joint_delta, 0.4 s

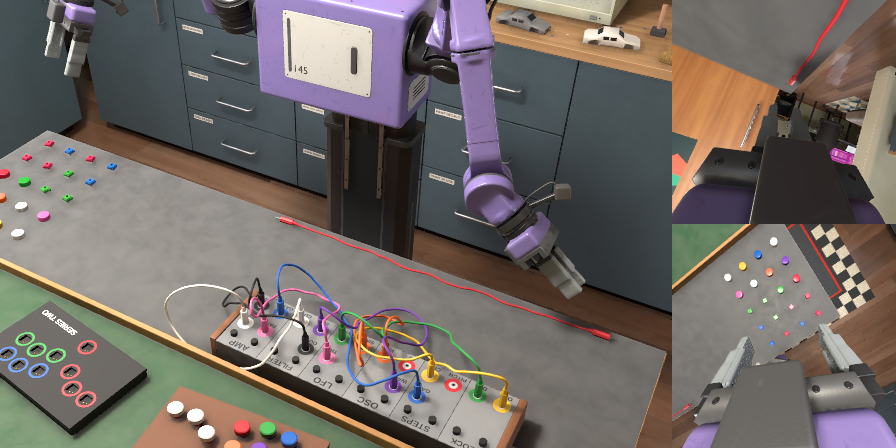R joints 67 117 133 130 65 100 -167, 355 -473 241, 39 -18 -90, -43 -90 0, 94. L joints 145 9 -29 124 -97 -40 2, 365 587 89, 9 79 -60, -98 -4 -20, 20. Torso joints 732. Base. Camera 1394 691 972, -70 -37 -62, -46 89 0

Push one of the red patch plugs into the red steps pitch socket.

R501501499501500499500500 L392512520456496464464500 B500500500
